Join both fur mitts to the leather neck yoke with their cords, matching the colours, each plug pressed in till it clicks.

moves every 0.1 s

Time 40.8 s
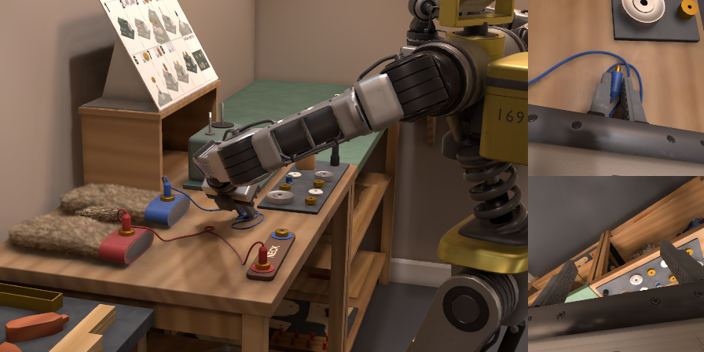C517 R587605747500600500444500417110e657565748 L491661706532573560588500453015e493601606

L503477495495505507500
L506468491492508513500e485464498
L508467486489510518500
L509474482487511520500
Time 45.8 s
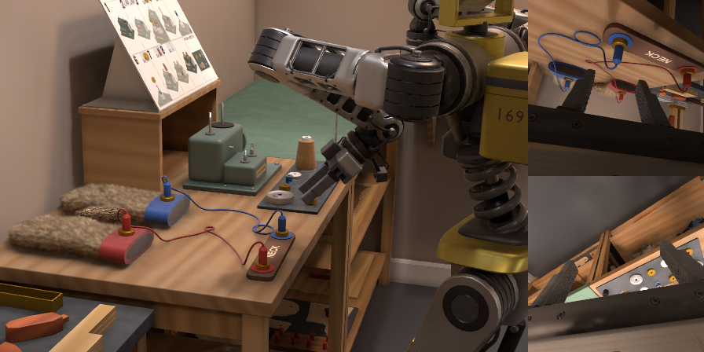C517 R586605747500600500444500417110e657565748 L520637672428569497505500400059e505563644

L513470501e510470506
L509480500e510476505
L505490500e508487504
L501497500e503495501
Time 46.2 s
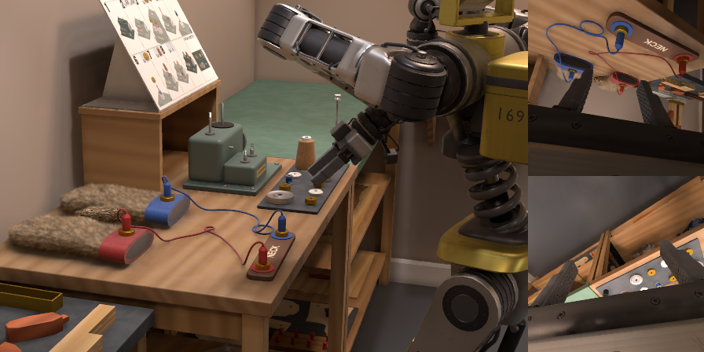C517 R587606747500600500444500417110e657564748 L524629672428569497505500400059e508553646

Le501498500
hold
hold
hold
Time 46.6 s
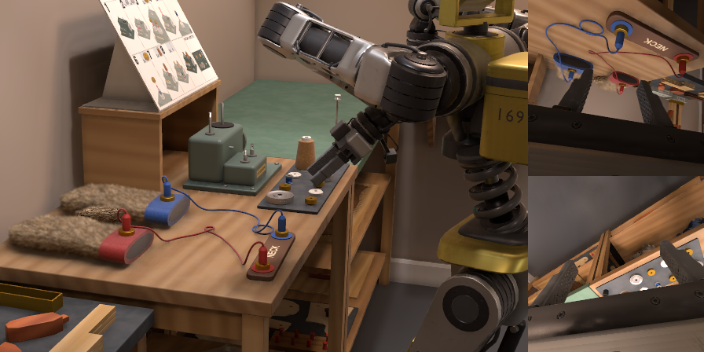C517 R587605747500600500444500417110e657565748 L524629672428569496505500400059e509553646

hold
hold
hold
hold
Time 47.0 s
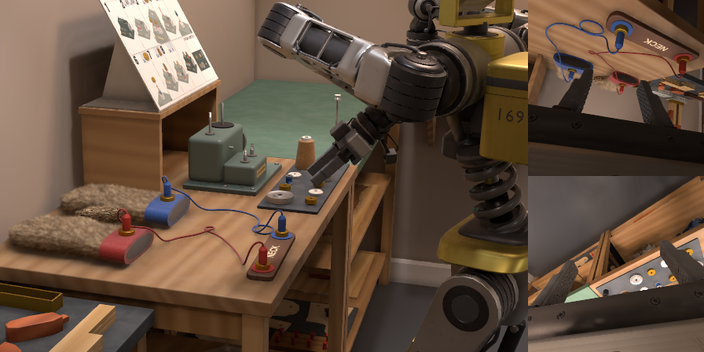C517 R587605747500600500444500417110e657565748 L524629672428569496505500400059e509553646

done
